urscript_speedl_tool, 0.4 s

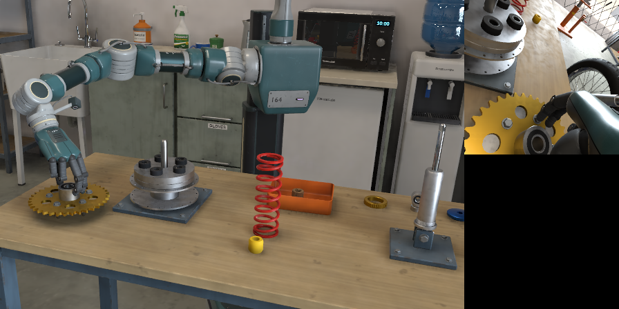R -369 474 1098, 0 100 -1, 77 0 -64, 62, tips 15 8 124, 24 85 125, 6 85 125, -10 40 66, -21 40 59. Camera 539, 1 33 94, 100 -3 0

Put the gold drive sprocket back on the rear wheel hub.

speedl(in_tool([0.002, 0.000, 0.024, 0.00, 0.00, 0.00]), a=5)
rq_move(125)
set_thumb([0.000, 0.003, 0.000])
set_index([0.000, -0.003, 0.000])
set_middle([0.000, -0.005, 0.000])
set_ring([0.000, 0.002, 0.000])
set_little([0.000, 0.000, 0.000])
